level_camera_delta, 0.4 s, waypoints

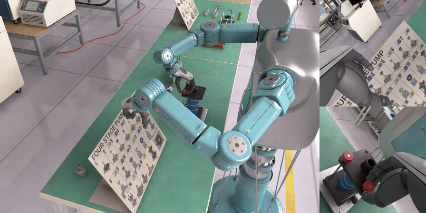R 122 793 1140, 0 100 0, 100 0 2, 20, tips 15 30 124, 24 66 125, 6 65 125. L -81 675 782, 9 99 11, 79 0 -61, 44, tips 15 -6 124, 15 -87 125, 6 -44 74. Base. Camera 1783, 0 62 79, 100 0 0

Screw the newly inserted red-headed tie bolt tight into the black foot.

R500500501500573500483t501511497i499494499m500496499 L500500500500500500499t500500500i500500500m500500500 B500500500
